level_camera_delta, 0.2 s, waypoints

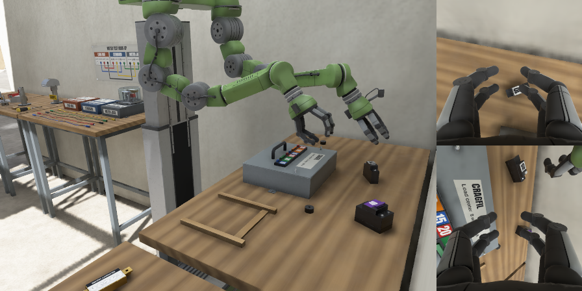R 328 319 1001, 50 79 -36, 64 -61 -46, 40, tips 19 -28 147, 18 28 146, -18 28 147, -18 -28 146. L 538 334 1029, 56 79 -26, -43 0 -90, 36, tips 19 26 147, 18 -26 147, -18 -27 146, -18 26 147. Base. Camera 485, -1 32 95, 100 4 0

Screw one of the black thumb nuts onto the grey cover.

R500500500500500500499t500499499i500499500m500499500r500499500 L500500500500500500499t500500500i500500500m500500500r500501500 B520499500
